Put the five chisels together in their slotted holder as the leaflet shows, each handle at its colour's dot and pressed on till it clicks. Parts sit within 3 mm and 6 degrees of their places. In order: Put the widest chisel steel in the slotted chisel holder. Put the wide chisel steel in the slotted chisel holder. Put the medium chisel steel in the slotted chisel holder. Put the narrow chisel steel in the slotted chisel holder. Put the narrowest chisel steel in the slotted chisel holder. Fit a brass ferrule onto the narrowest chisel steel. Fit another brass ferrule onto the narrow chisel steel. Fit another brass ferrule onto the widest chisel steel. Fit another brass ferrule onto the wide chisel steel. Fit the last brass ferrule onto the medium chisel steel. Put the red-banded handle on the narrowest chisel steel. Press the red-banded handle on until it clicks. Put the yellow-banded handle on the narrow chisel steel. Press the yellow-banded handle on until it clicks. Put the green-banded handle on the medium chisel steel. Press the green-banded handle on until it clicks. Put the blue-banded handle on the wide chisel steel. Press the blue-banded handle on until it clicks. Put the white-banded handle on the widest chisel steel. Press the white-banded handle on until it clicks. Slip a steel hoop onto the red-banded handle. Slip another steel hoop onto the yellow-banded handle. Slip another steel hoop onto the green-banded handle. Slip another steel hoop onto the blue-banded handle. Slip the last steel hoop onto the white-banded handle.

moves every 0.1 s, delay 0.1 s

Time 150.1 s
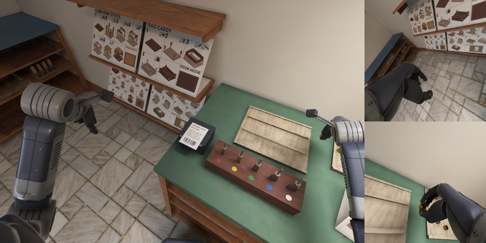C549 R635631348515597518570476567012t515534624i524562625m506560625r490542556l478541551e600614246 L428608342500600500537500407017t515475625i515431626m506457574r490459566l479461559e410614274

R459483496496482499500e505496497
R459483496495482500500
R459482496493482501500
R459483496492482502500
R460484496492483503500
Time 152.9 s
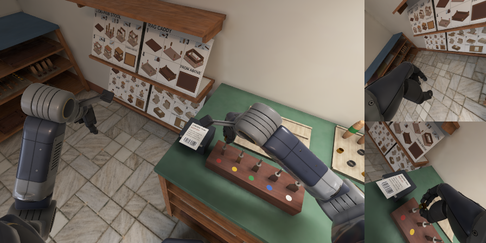C549 R540616335501600500514500599012t515534624i524562625m506560625r490543556l478541551e596605278 L428608342500600500537500407017t515475625i515431626m506457574r490459566l479461559e410614274

hold
R500500499
R499501498
R499502497501500500500
R499502497501500499500
R500503498
R500504499
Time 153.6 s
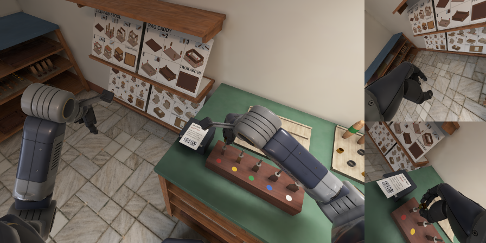C549 R539617334501600500514499599012t515534624i524562625m506560625r490543556l478541551e596606278 L428608342500600500537500407017t515475625i515431626m506457574r490459566l479461559e410614274

R500505499
R500505499
R500505499
R500505499
R500505499
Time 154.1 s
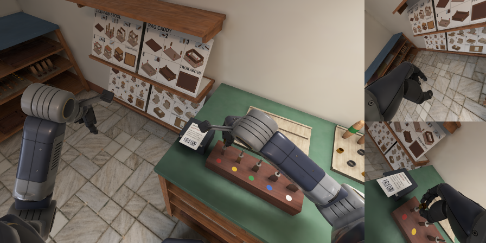C549 R539620334501600500514499599012t515534624i524562625m506560625r490543556l478541551e595607276 L428608342500600500537500407017t515475625i515431626m506457574r490459566l479461559e410614274

R501504499
R501503499
hold
hold
hold
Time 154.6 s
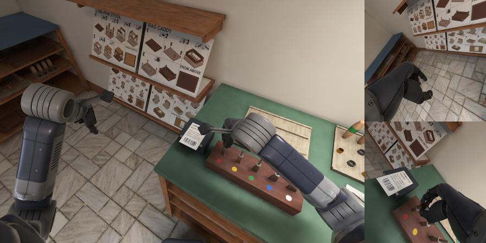C549 R539622334501600500514499599012t515534624i524562625m506560625r490543556l478541551e595608274 L428608342500600500537500407017t515475625i515431626m506457574r490459566l479461559e410614274

R500506499
R500513499t501510497i499495498m500495498
R501515499t500503499i500498499m500498499
R501512500t500499500i500501500m500501500e502503493
R500507499t500498500i500502500m500502500
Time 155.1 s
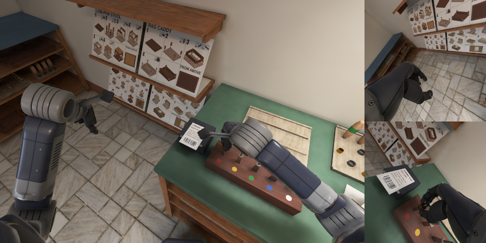C549 R539627334501600500514499599013t515533624i524562625m506561625r490543556l478541551e595610271 L428608342500600500537500407017t515475625i515431626m506457574r490459566l479461559e410614274

Rt500497500i500504500m500503500
Rt500496500i500504500m500504500
R501497499t500494500i500505500m500506500r500499502l500499502
R501487499r500498506l500498505
R501476500r500500505l500499504
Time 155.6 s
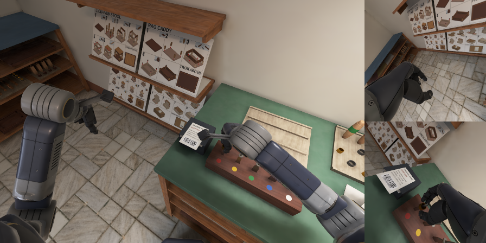C549 R539628334501600500514499599025t515527624i524568625m506567625r490542558l478541552e596610270 L428608342500600500537500407017t515475625i515431626m506457574r490459566l479461559e410614274

R505472501r500500502
R514475502500501500500r500500502l501500502
R530484504500506501500e513493495
R546494507501512502500r500500502l500500502e516498481
R554501508501516502500t500499500r500500502l500500502e512502476
